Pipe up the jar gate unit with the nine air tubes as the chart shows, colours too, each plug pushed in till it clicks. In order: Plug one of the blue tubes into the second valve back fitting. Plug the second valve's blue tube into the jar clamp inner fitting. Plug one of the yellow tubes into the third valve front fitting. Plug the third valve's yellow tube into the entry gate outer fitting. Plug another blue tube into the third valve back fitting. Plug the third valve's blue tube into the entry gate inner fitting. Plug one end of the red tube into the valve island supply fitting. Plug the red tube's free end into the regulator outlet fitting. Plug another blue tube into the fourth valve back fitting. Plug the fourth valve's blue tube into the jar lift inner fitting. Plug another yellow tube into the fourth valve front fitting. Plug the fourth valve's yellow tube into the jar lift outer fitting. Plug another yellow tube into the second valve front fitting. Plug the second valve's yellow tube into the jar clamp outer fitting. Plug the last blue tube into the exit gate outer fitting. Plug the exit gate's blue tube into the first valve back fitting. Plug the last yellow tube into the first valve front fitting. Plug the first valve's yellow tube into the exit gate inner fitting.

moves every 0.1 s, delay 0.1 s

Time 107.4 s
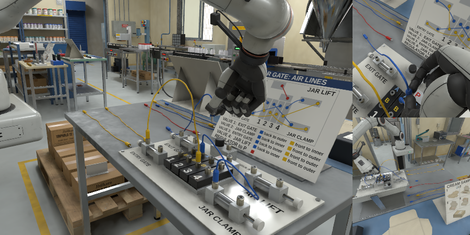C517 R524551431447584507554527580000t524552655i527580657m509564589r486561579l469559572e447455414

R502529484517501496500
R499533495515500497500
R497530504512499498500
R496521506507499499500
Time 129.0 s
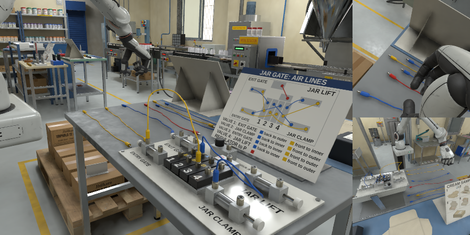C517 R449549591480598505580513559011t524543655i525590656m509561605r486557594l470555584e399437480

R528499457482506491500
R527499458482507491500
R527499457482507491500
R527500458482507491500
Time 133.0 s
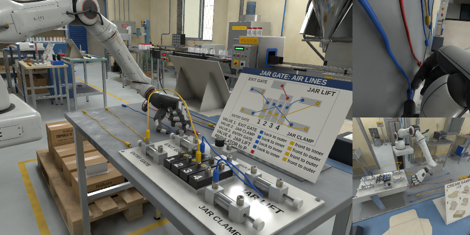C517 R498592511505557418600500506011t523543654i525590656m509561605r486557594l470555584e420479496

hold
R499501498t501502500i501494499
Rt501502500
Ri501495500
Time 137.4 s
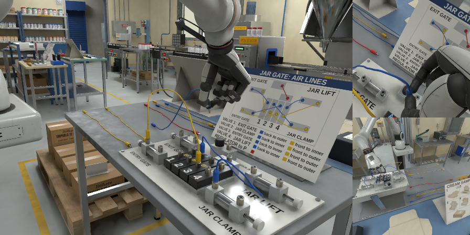C517 R525550448472595510568512572000t525552654i526580657m509564589r486561579l469559572e433436420

R516511459513493509500
R511523470512494509500
R506534481511495508500
R501536493508496506500
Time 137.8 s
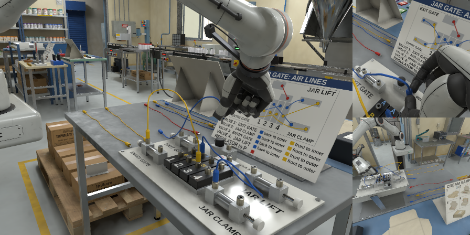C517 R531554432459588526559504581000t525552654i526580657m509564589r486561579l469559572e448458407

R496531503505497504500
R495520507503498503500
hold
Ri504479487
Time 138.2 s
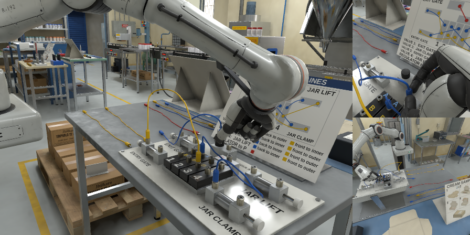C517 R531567432452582532555500584000t525552654i526580657m509564589r486561579l469559572e455475404

Rt503518491i504483490m500500499r499501499l500501500
Rt502513493i502487492m500501498r499502498l500501499
Rt501509495i497490494
hold
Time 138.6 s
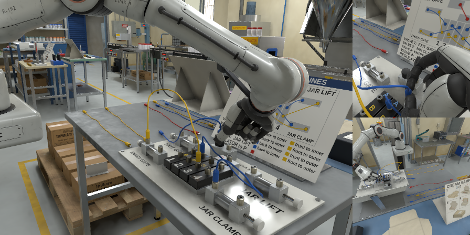C517 R531567432452582532555500584000t524553654i533580657m509564588r485562579l468560572e455475404

R498499501t503510495m500500501r500499500l501499501
hold
R498498501
hold
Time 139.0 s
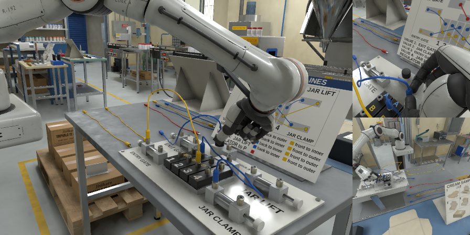C517 R530567432452582532555500584000t525552654i526580657m509565588r485561579l468559572e455475404

hold
hold
hold
hold
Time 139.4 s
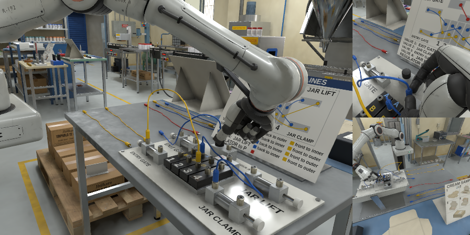C517 R530567432452582532555500584000t525552654i526580657m509565588r485561579l468559572e455475404

R498509499500500501500
R497518499500500503500
R497517499t502511494m500499501r500501500
R497509499t502510495i502491495
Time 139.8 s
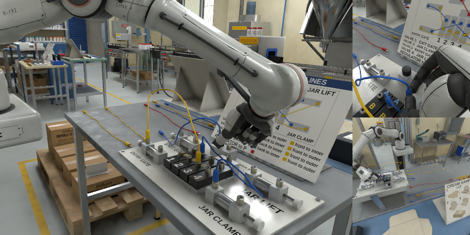C517 R530571432450581532555501584000t525552654i526580657m509565588r485561579l468559572e456479404

R494504496
R491501494
R490499493
R490499493t501511495i502489494
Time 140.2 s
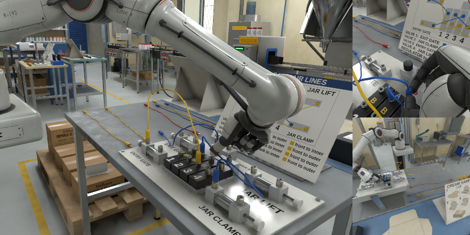C517 R528574431450580532555501584000t525552654i526580657m509564589r486561579l468559572e456479403

R492499494
R494499495
R496500497
R498502499
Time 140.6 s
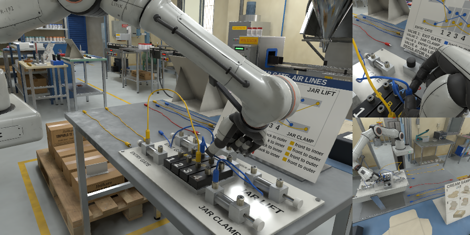C517 R525574428450580532555501583000t525552654i526580657m509564589r486561579l468559572e454476402

R499503501
R499502501
R498501500
hold
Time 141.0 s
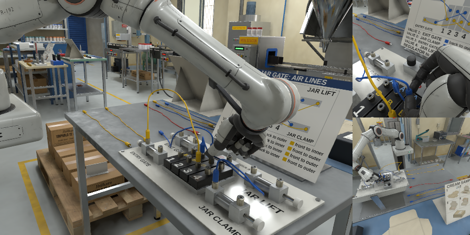C517 R525575428450580532555501584000t525552654i526580657m509564589r486561579l468559572e455477402

Rt501512495i502488494
Rt502514493i503486492
Rt502518491i503483490
R499502500t502520490i503480489
